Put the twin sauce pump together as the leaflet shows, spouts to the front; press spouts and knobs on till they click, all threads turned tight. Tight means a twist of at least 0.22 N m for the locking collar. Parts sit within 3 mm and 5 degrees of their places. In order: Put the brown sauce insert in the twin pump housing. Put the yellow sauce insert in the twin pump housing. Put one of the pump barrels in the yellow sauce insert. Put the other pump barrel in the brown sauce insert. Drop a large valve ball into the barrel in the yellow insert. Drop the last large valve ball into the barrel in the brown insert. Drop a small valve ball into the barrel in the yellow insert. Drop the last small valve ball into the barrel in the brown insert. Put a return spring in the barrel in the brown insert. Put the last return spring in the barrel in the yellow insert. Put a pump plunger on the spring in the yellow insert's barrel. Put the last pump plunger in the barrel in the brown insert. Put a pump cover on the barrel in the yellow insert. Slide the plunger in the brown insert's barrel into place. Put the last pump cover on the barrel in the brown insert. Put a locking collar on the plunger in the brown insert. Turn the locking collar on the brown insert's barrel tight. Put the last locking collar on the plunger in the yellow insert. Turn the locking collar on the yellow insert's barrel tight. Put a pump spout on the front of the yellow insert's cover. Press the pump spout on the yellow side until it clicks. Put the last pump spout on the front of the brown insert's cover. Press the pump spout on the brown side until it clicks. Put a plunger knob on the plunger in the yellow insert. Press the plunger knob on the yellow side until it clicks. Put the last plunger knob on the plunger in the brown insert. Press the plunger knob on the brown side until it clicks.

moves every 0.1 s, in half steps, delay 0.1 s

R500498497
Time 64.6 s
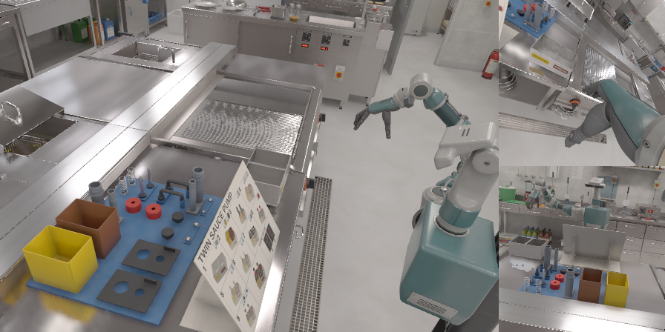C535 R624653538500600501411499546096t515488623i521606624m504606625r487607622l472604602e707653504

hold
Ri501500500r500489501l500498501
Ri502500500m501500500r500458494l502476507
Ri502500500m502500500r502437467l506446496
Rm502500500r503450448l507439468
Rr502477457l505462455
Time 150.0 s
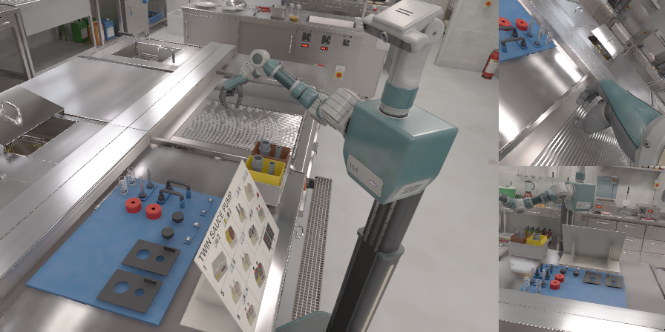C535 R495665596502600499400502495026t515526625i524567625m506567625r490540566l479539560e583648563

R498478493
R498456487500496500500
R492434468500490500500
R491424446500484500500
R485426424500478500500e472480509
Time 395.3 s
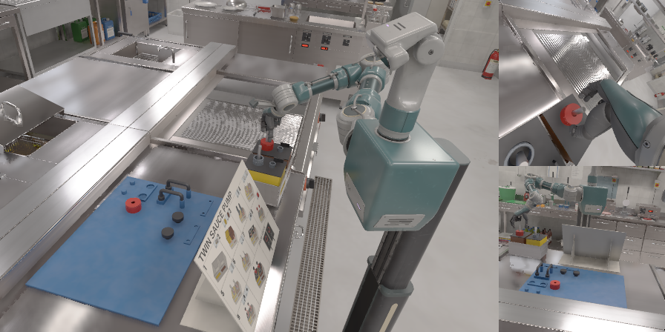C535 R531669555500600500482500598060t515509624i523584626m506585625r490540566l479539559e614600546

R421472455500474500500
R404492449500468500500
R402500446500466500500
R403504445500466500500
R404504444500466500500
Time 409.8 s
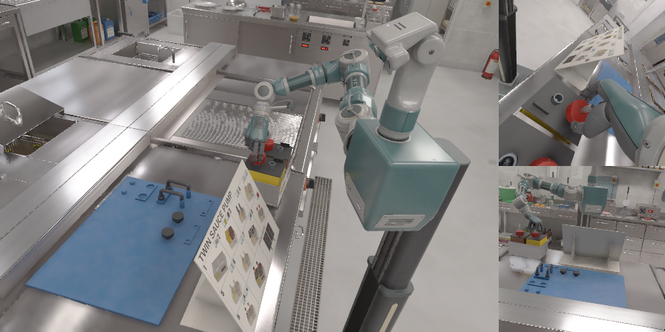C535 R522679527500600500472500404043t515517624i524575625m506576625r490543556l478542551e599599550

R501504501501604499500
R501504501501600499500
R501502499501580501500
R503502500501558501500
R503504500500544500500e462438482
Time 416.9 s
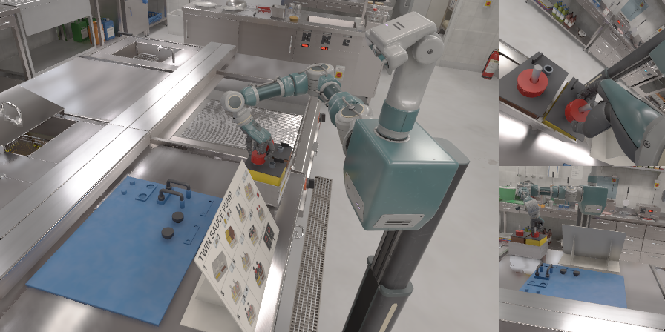C535 R522679529500600500593500463044t515518624i524576625m507577625r490540561l479540555e572614553

R503500497500612500500
R503500497500612500500r500501497l500501498e575470497
R503498494501614501500
R503498494501614501500
R504500496501612501500r499501499l500501499
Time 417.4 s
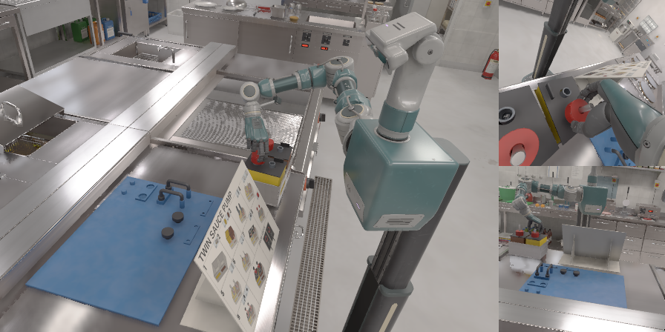C535 R522679528500600500519500402044t515518624i524576625m506577625r490541557l478541552e590606553

R503500497501612501500e587464476
R504500496501612501500
R503500494501614501500r500501499
R503500494500598500500
R501498493500568500500
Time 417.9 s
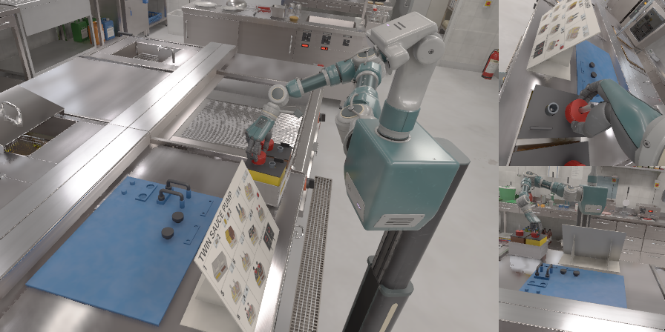C535 R522679528500600500428500431044t515518624i524576625m506577625r490542556l478542551e610595546

R500500494501544501500e487444485
R499500496503534500500
R500500497501532499500
R500500497500532500500
R500500497500534500500
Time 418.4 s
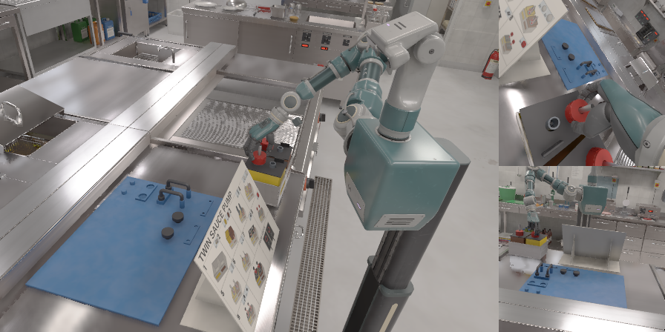C535 R523679528500600500405500469044t514518624i524576625m506577625r490543556l478542551e606578541

R500498494500534500500
R500500494500536500500
R500500494500538500500e400442462
R501500496501538499500e419462466
R503500497501538499500
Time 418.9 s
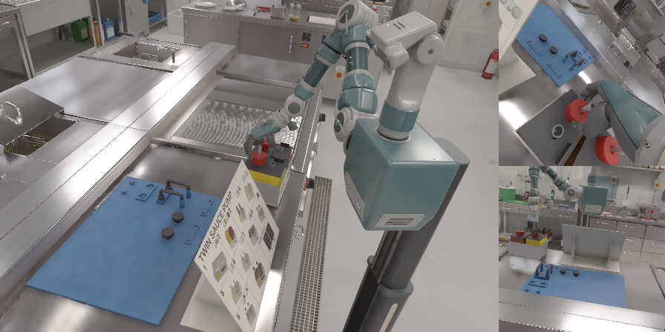C535 R522679527500600499400500500044t514518624i524576625m506577625r490543556l478542551e583558532

R503500497500538500500
R503500497500546500500
R503500497501558499500t503524494i498489498m500488497
R503500497501546499500t501511498i499495499m500495499
R501498496501524499500t500499500i501500500m500500501
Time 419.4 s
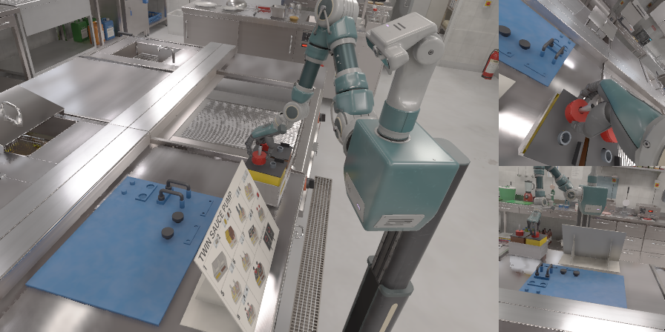C535 R522679527500600500408500538044t514518624i524576625m506577625r490543556l478542551e563552523

R503498497500506500500t500499500i501501500m500501500
Rt501499500i500502500m500502500
Rt501499500i500502500m500502499
Rt500496500i500504500m500503500
Rt500492500i500507500m500507500r500500503l501498502
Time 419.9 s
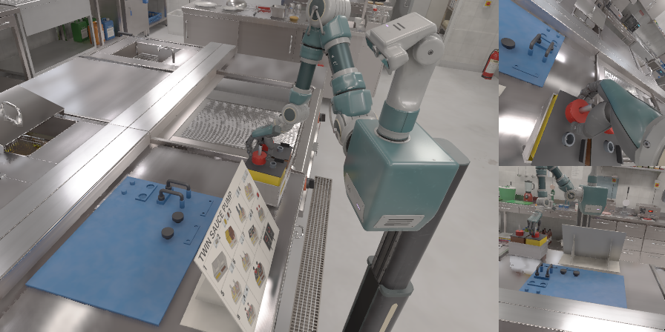C535 R523679527500600500412500548049t514515624i524578625m506580625r490543556l478542551e559552521

Rt500494500i499505500m500506500r500499504l500499503
Rt501497500m500503500r500498507l501498506
Rr500499504
Rr500501503l500500503
Rr500500502l500500502
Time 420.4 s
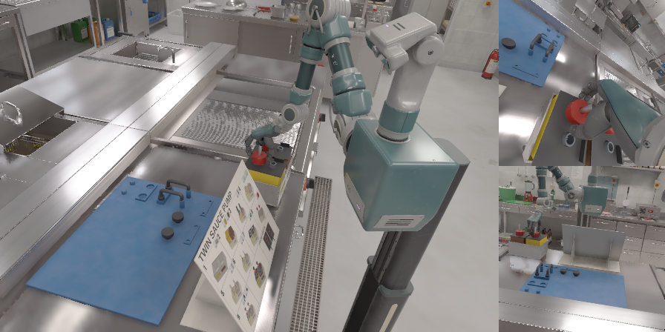C535 R522679527500600500412500547061t515509624i524584625m506586625r490541562l479539557e559552521

Rr500500502
hold
Rr500499501l501500501
R503498497500482500500r500499501
R501498499500456500500l500500501
R503498500499446501500r500500501
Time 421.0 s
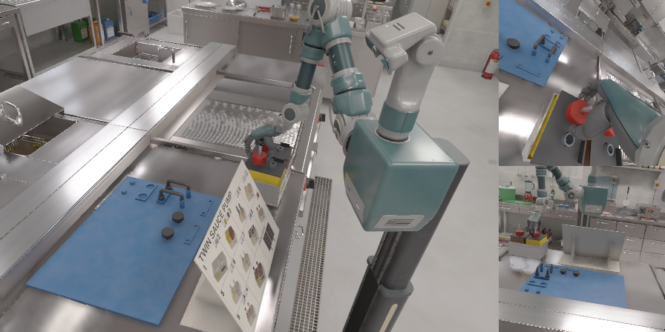C535 R522679527500600500408500540061t515509624i523584625m506585625r490540565l479539559e561552521

R504500499499452501500
R503500497500460500500
R500500494500460500500
R499498496500460500500
R501498499500462500500
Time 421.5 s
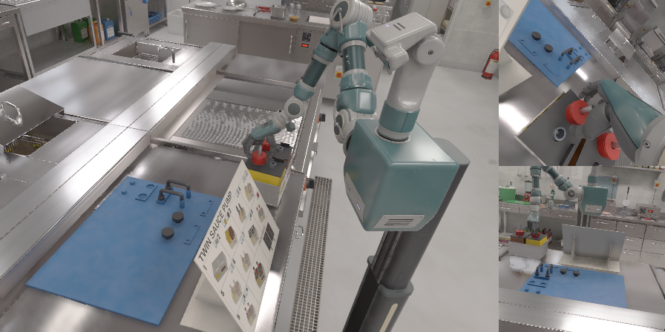C535 R522679527500600500400500500061t515509624i523584625m506585625r490540566l478539560e579556530

R503500500500466500500
R501500499500470500500
R499500496500472500500e583594533
R497498494500472500500
R497498494500472500500e534560516
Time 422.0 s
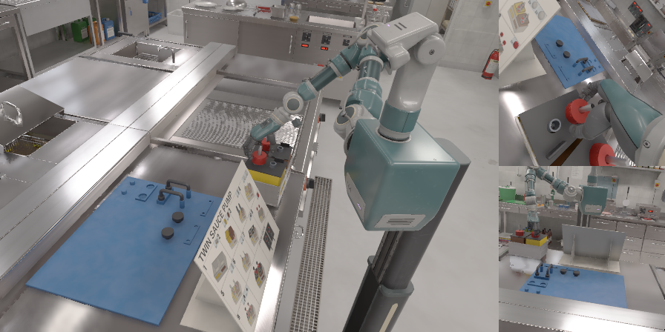C535 R523679528500600500404500473061t515509624i523584625m506585625r490540566l478539560e606576540

R497498494500472500500
R500498497500472500500
R499498499500456500500
R499500499500426500500
R499500499500402500500
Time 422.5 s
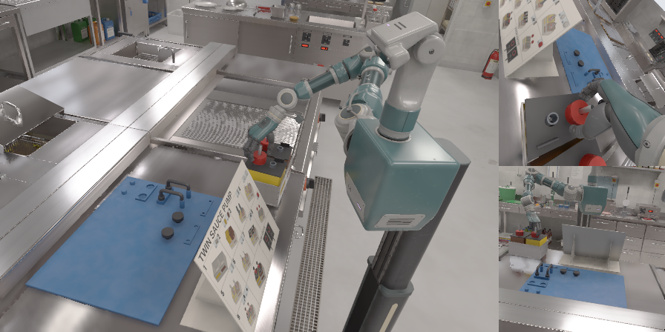C535 R523679528500600500418500443061t515509624i523584625m506585625r490540566l478539560e612590544

R499500499500392500500
R499500499500390500500
R499498499500390500500
R501498499500390497500
R501500499500390497500
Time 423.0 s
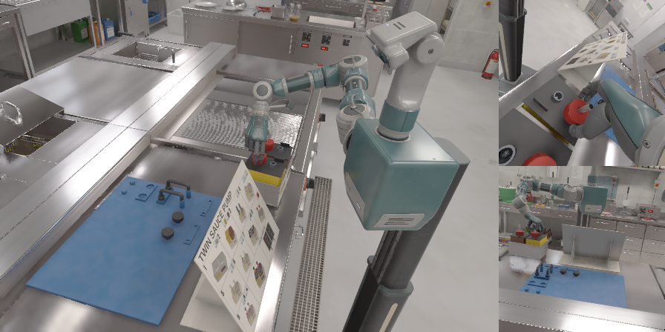C535 R522679528499600500507500400061t515509624i523584625m506585625r490540566l478539560e594607552

R501502499501390499500
R503502500501390499500
R504500499501390499500
R504500499501388499500
R504500499500396500500t500505500i500495500m500495500
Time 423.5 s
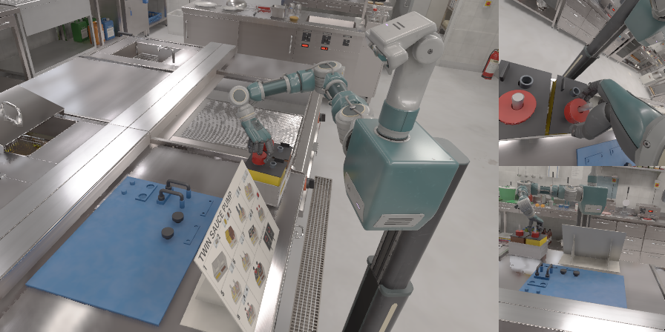C535 R522679528500600499581500441061t515509624i523584625m506585625r490540566l478539560e578612553

R503500500500414500500
R503500500501440499500t500505500i500495500m500495500
R503500497503470500500t500504500i500495500m500495500
Rt500504500i501500500m500495500
R501500499t500504500i500501500m501500500
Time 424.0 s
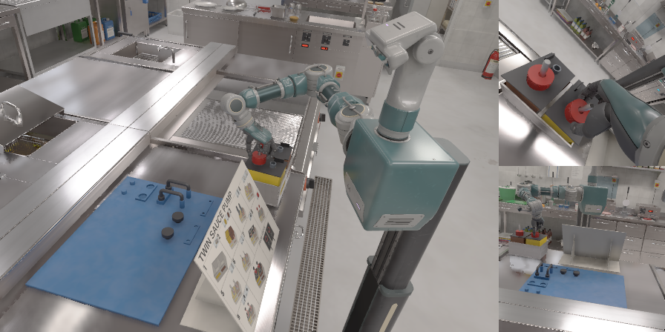C535 R523679528500600500600500493049t515515624i524578625m506579625r490540566l478539560e570615553

R501500499500500500500t500499500i500499500m500499500
Rt501508499i499495500m500494499r500500499l501500499
Rt501518497i499490499m500489498r500500497l501500497
R501500499500512500500t502526494i499487498m500487496
R501500499500536500500i499487498m500487496r500500497l501500497
R503500497500564500500t502525494i499485498m500485496r500500497l501500497
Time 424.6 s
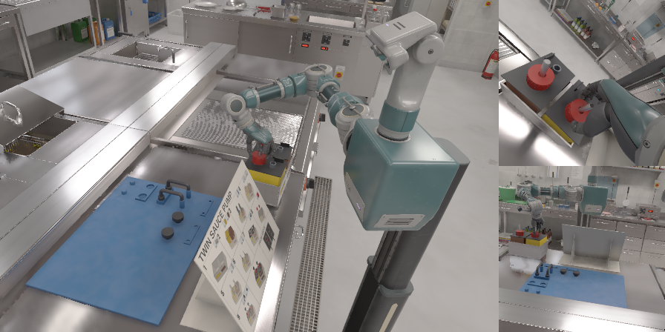C535 R522679528500600500599500487044t515518624i524577625m506577625r490540563l479539557e570615553

R503500497501590501500
R503500497501604501500r500500497l500500498
R503500497501610501500r500500497l500500498
R501500496500610500500e569476500
R501500496500610500500t503526494r500501498l500501498
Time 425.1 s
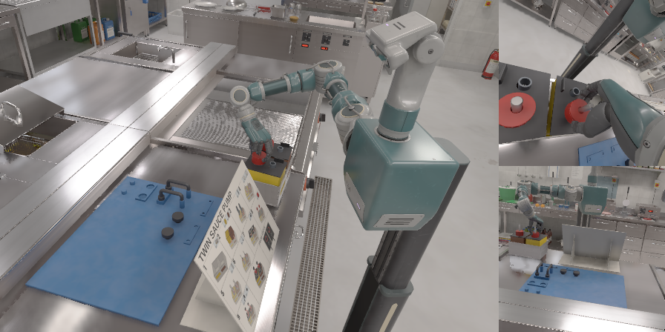C535 R523679528500600500565500424044t515518624i525576625m506577625r490540559l479539554e580611553

R501500496501610501500
R501500496501610501500
R501500496501608501500i497487498m500487497r499501499l500501499
R501500496501608501500
R500500494501610501500
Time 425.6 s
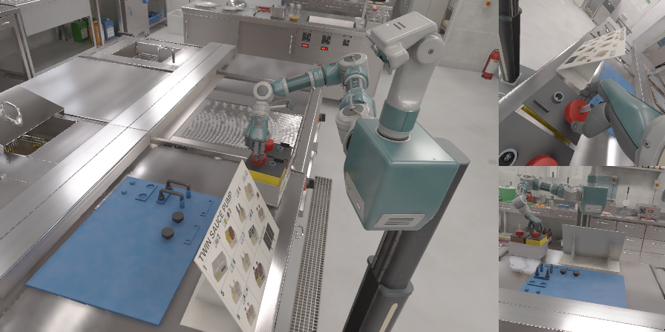C535 R523679528500600500474500403044t515517624i525576626m506576625r490541557l479541552e600602551

R500500494501610501500r500501499l500501499
R500500494501596501500
R500500494501566501500
R499500496500542500500
R500500497500534500500
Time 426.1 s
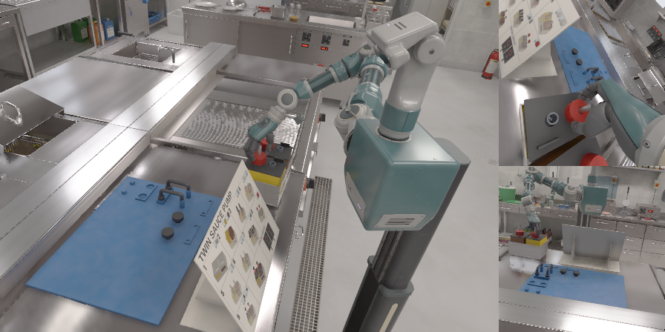C535 R523679527500600500411500455044t514517624i524576626m506577626r490542556l478542551e610586543

R500500497500532500500
R500500494503532500500
R500500494501532499500
R498500493500534500500e393416464
R498500493500540500500
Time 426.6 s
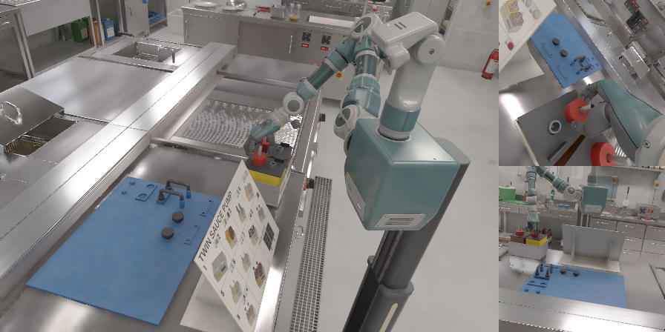C535 R523679528500600500402500483044t515517624i524576626m506577626r490542556l478542551e596567538

R501500496500542500500
R500502497500544500500
R501500499500544500500
R501500499501550499500
R500502497501558499500t504525494i499487497r500501500
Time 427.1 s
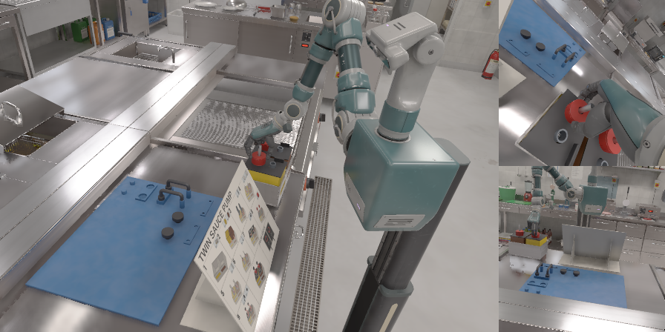C535 R522679527500600500402500519044t514517624i524576626m506577626r490542556l478542551e571554527

R501500496501548499500t502512498i499494499m500494499
Rt501500500i500501500m500500501r500499500
Rt500499500m500501500r500499500
Rt500499500i500502500m500502500
Rt500499500i500502500m500502499
